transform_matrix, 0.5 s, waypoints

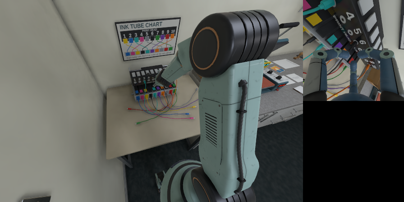R 619 -22 1041, 72 -15 -68, 27 -84 47, 23, tips 0 -20 133, 17 10 133, -17 10 133. Base. Head -14 52. Camera 43 191 1556, 60 -15 -78, -25 -97 0
matrix: 0.639 0.269 0.720 0.619 0.524 -0.838 -0.152 -0.022 0.563 0.474 -0.677 1.041; gripper: 0.023; thumb: 0.000 -0.020 0.133; index: 0.017 0.010 0.133; middle: -0.017 0.010 0.133
base: 0.000 0.000 0.000
head: -0.251 0.899

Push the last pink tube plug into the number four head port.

matrix: 0.779 0.024 0.626 0.531 0.290 -0.899 -0.327 -0.055 0.555 0.436 -0.708 1.044; gripper: 0.028; thumb: 0.000 -0.022 0.133; index: 0.019 0.011 0.133; middle: -0.019 0.011 0.133
